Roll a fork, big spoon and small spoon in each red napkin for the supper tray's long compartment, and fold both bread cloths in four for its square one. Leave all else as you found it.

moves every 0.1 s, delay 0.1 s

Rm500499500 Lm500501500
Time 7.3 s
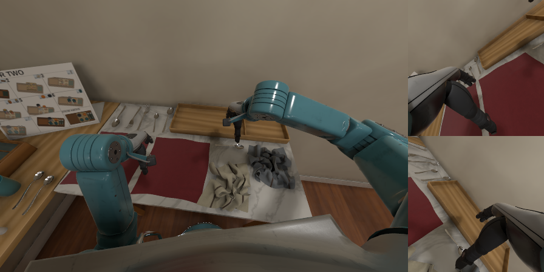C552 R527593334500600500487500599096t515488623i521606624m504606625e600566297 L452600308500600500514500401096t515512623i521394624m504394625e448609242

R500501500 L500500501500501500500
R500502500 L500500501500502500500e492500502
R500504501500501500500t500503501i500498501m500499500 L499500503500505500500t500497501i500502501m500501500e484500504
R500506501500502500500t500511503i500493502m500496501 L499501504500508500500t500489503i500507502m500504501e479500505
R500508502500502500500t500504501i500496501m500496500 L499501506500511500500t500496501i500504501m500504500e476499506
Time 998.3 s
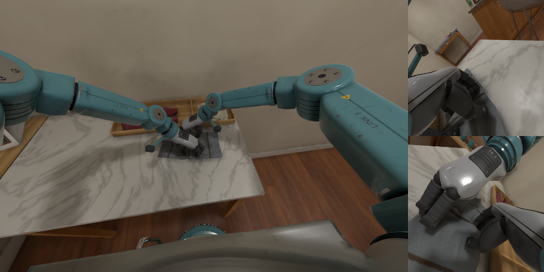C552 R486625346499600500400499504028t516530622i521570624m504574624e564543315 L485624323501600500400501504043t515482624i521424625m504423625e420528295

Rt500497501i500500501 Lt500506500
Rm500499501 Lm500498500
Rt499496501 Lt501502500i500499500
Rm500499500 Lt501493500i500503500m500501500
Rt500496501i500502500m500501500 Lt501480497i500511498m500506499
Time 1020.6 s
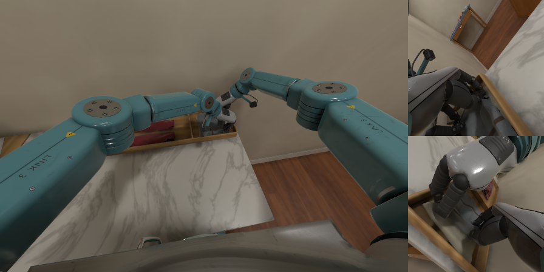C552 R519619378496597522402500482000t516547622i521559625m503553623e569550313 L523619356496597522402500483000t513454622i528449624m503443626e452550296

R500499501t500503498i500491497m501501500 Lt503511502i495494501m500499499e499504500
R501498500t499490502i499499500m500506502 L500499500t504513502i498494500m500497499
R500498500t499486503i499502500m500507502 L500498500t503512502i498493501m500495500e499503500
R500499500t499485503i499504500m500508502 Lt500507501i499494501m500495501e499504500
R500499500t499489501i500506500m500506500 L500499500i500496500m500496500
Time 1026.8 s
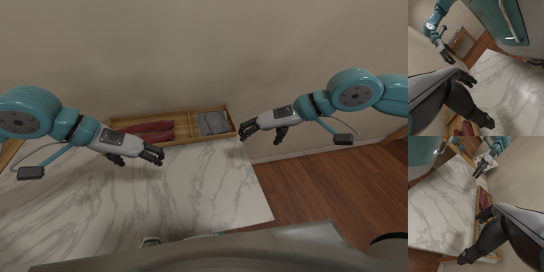C552 R544585314498600509401497517090t515495624i522599626m504599626e629528271 L456585293498600509400499491090t515506625i521400626m504401626e372535252

hold
hold
hold
hold
hold
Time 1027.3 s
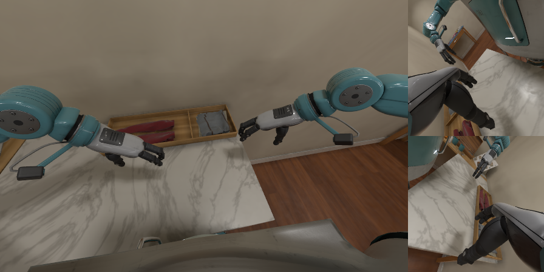C552 R544585314498600509401497517090t515495624i522599626m504599626e629528271 L456585293498600509400499491090t515506625i521400626m504401626e372535252

done
